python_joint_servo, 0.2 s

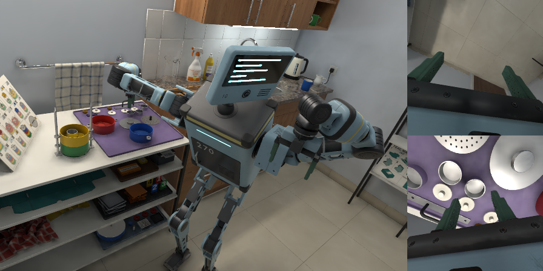R joints 148 66 79 90 -102 -74 -94, -94 -718 86, 1 0 -100, 88 47 1, 58. L joints 31 123 40 112 -40 109 -137, 305 341 426, 0 0 -100, 0 100 0, 110. Torso joints 384. Base. Camera 1134 427 921, -78 -38 -50, -53 82 20
right.servo_j([2.579, 1.146, 1.387, 1.577, -1.773, -1.295, -1.636])
right.gripper.move(0.058)
left.servo_j([0.536, 2.147, 0.705, 1.959, -0.705, 1.898, -2.393])
left.gripper.move(0.110)
torso.move(0.384)
base.move(0.000, 0.000, 0.000)

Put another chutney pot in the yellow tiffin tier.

right.servo_j([2.576, 1.144, 1.395, 1.576, -1.778, -1.285, -1.628])
